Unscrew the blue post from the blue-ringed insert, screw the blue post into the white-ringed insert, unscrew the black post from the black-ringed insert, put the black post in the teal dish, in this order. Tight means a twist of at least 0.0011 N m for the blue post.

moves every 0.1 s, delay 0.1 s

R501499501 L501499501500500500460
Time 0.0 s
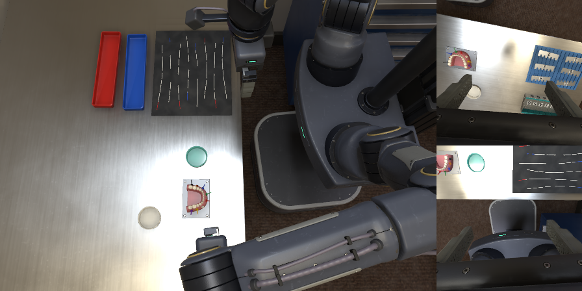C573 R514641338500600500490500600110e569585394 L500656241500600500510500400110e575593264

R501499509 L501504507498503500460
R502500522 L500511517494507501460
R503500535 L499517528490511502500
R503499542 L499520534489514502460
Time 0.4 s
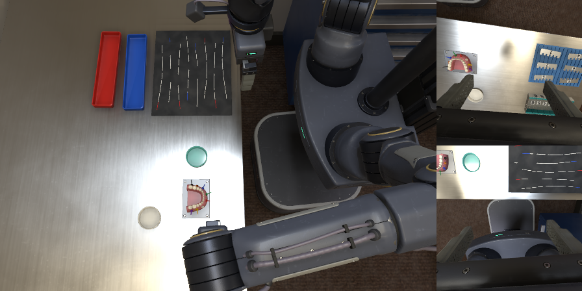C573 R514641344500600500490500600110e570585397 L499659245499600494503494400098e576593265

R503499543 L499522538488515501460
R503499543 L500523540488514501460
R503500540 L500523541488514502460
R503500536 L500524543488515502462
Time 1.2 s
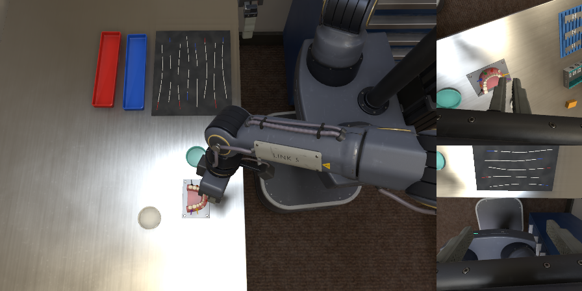C573 R516641373500600500490500600110e579585418 L498680279485591462462460417008e573590273

L498523530489515502500
L497522525488515501500
R501500500 L496522518488515501500
L495522512489514502500
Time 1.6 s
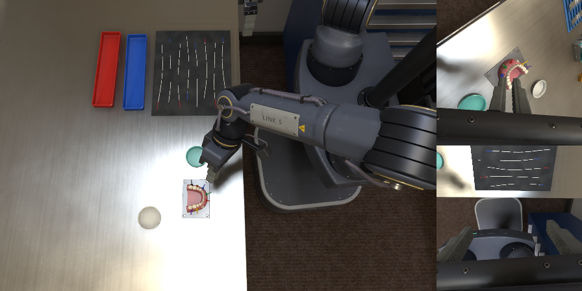C573 R515641373500600500490500600110e579586419 L497690291474583451446445436008e563592281

L495520505490512502500
L495517499492510501500
L496511496495507501500
hold
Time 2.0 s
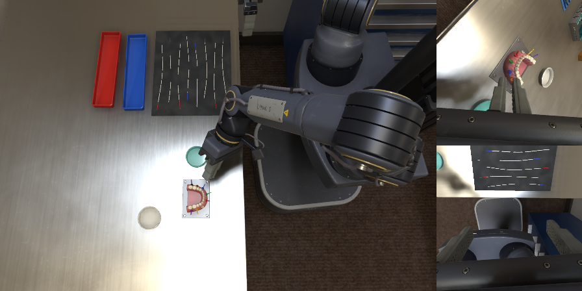C573 R515641373500600500490500600110e579586419 L494698292464576446438437454008e554595288

hold
L501500500
L501500500
hold
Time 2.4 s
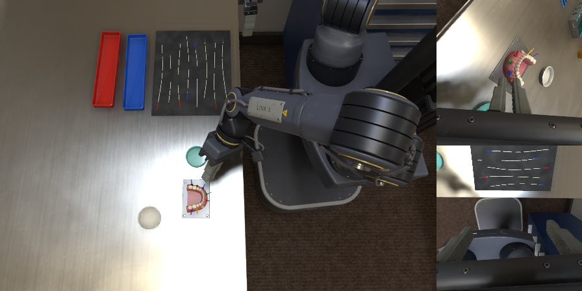C573 R515641373500600500490500600110e579586419 L494699292462575446438436455008e553596288

R502499500
hold
hold
L500500499
L499503496
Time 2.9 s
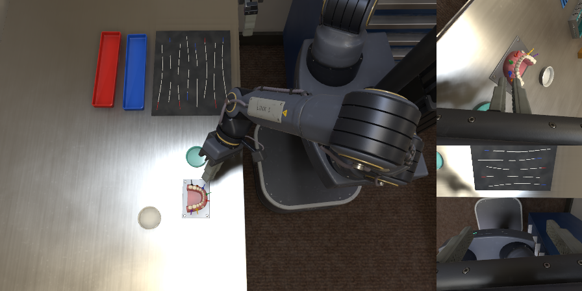C573 R516641373500600500490500600110e579586419 L494699292462575446438436455008e553596288

L498507492
L497508491
L497507493
L498505496
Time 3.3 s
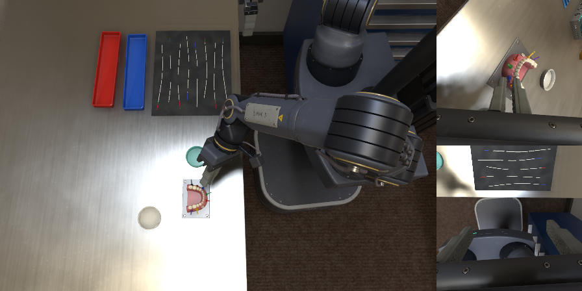C573 R516641373500600500490500600110e579586419 L493702289462575445438436455008e552597288

L499504497
L499502498
L500500499
hold
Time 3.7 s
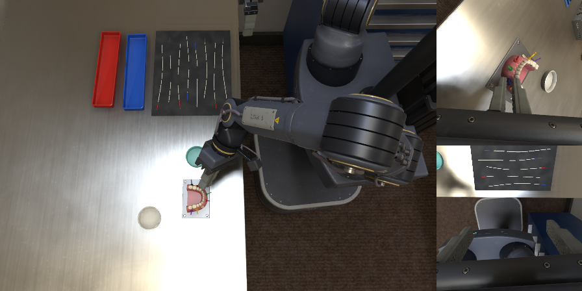C573 R516641373500600500490500600110e579586419 L492704288462575446438436455008e550598288

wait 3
L502499500
hold
hold
L501499500
hold
L501499500500500500497
hold
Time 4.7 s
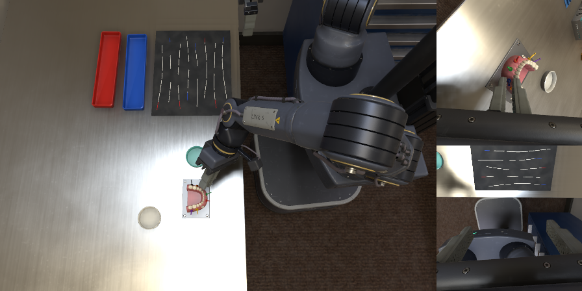C573 R516641373500600500490500600110e579586419 L492703288462575446438436455008e551598288

hold
hold
L501499500501498502497
L501499500507485511500
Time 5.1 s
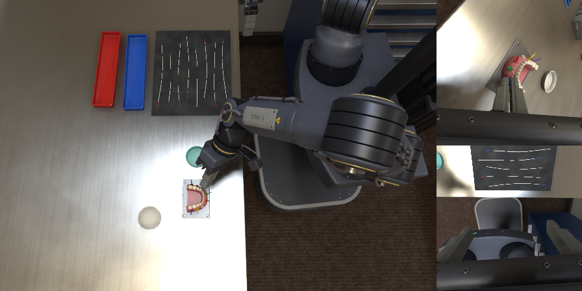C573 R516641373500600500490500600110e579586419 L492703288462575446438436455002e551598288

L501499500514472520500
L501499500517466525500
L501499500517466525500
L501499500518464526500
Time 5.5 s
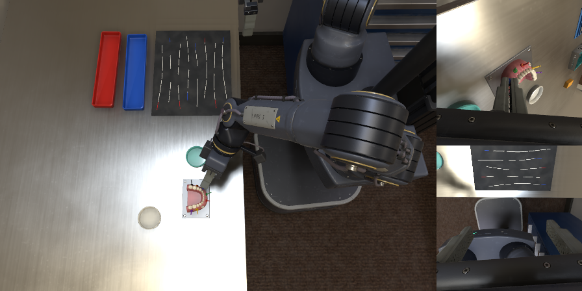C573 R516641373500600500490500600110e579586419 L492703288462575445482436425002e551597288

L500499500518465526500
L500499499518464526500e499500500
L500499499517465526500
L501499499517465526500
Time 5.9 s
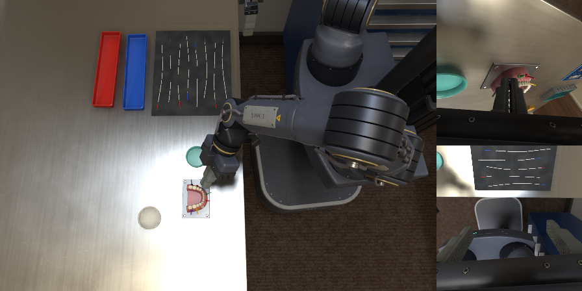C573 R516641373500600500490500600110e579586419 L492703288463575446545463418002e551597289

L501499499517465526500
L501499499517465526500
L501499499516467524500
L501499499510479515500
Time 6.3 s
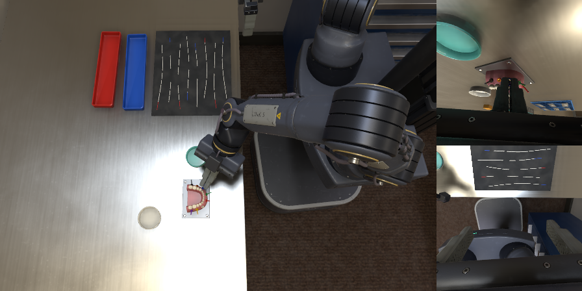C573 R516641374500600500490500600110e579585419 L492703288462575446586507450002e551597291

L501499499504492506500
hold
hold
L501499499499500500510
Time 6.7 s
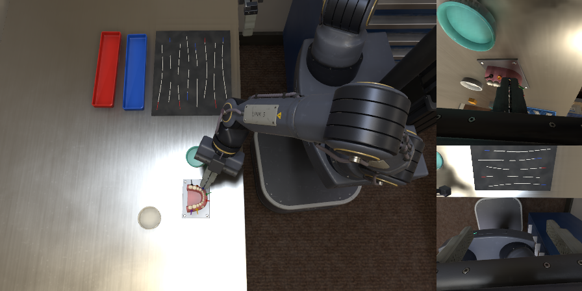C573 R516641373500600500490500600110e579585419 L492703288462575446591518462002e552596291

L501499499499500500507
hold
hold
L501500500499503498500
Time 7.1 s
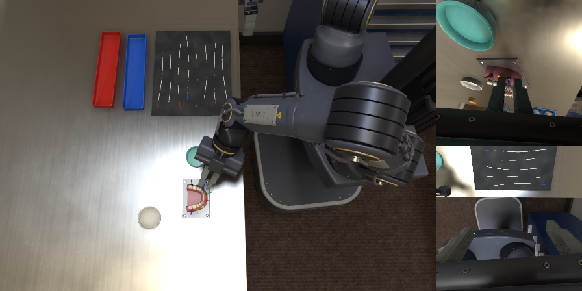C573 R516641373500600500490500600110e579585419 L492703288462575445591517462012e551596291

L501500501491517487500
L501499501484533476500
L501499500480540471500
L501499500479542470500
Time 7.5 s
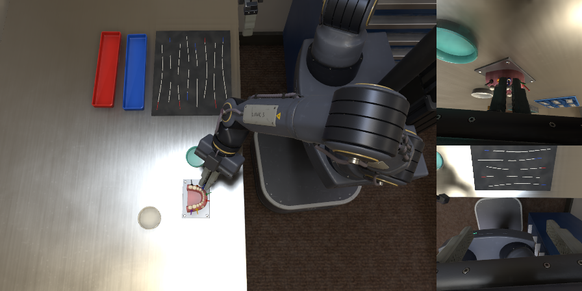C573 R516641373500600500490500600110e579585419 L492703288463575446575490434007e551597291

L501500500479542469500
L501500500479542469500
L500499500480541470500
L501499500479542470500
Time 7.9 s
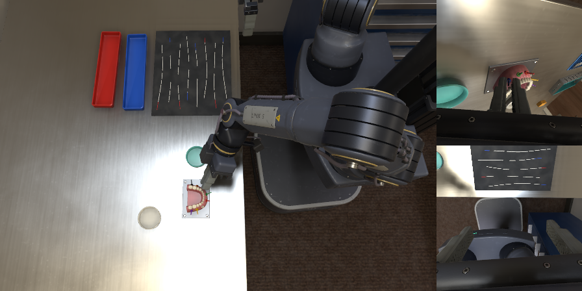C573 R516641373500600500490500600110e579585419 L492703288463575446510445417007e551597289

L501499500479542470500
L501500500479542470500
L500500500479542470500e498503494
L501499500479541470500
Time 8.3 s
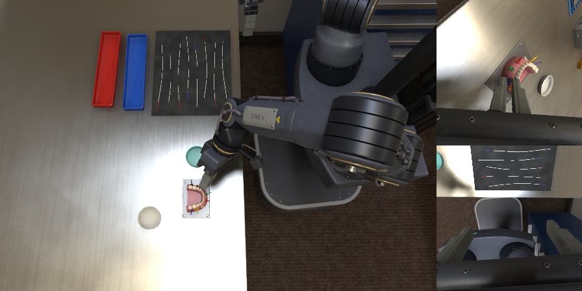C573 R516641373500600500490500600110e579585419 L492703288462575446439436454007e551597288

L501499499479541470500
L501499500479542469500
L501500500480541470500
L501499500479542470500
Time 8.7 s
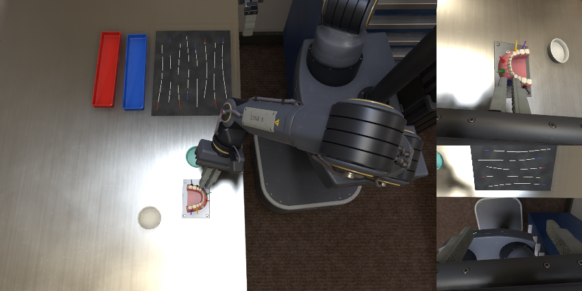C573 R516641373500600500490500600110e579586419 L492703288463575445407468519007e550598286

L501499500479543470500
L501499500480541470500
L501500500479542469500
L501500500479542469500
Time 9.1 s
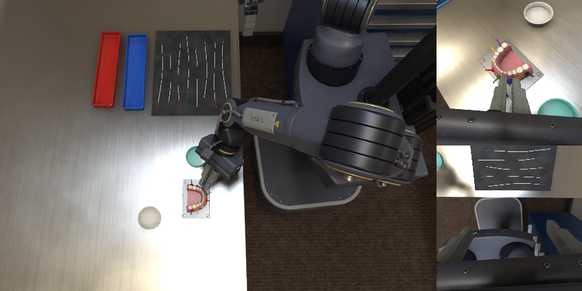C573 R516641373500600500490500600110e579586419 L492703288463575446435521573007e550598285

L501499500479542470500
L501499500481539472500
L501499500488524483500
hold
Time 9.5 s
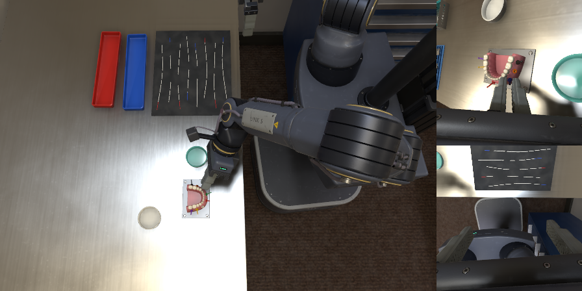C573 R516641373500600500490500600110e579586419 L492703288463575445499558581007e550599284

L501500500499502499500
hold
hold
L501499500501499500497
